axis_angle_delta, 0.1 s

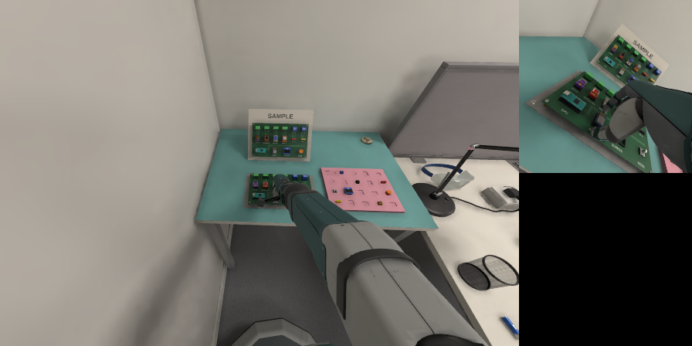R 52 620 36, -10 12 -99, 16 98 10, 22, tips 15 21 125, 15 73 125, 7 44 72. Base. Head 83 49. Camera -51 250 605, 7 65 -76, 99 -11 0

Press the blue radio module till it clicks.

position: 0.0 0.0 1.1; gripper: 2.1; thumb: 0.0 0.0 0.0; index: 0.0 -0.1 0.0; middle: 0.0 0.0 0.2
base: 0.0 0.0 0.0
head: 0.1 0.0
